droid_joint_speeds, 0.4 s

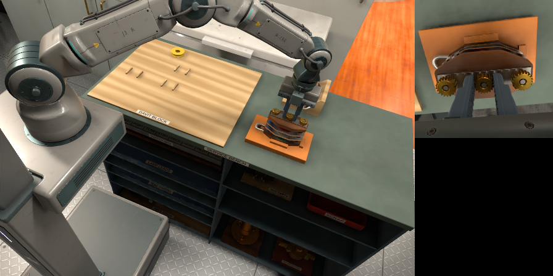R joints 50 62 -15 58 15 62 119, 428 -566 928, 0 0 -100, -5 -100 0, 22. Torso joints 586. Base. Camera -315 -535 1585, 62 20 -76, 38 -92 7

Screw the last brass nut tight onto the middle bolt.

[0.00, -0.01, 0.00, 0.02, 0.00, -0.01, 0.00, 1.00, 0.000, 0.000, 0.000, 0.000]
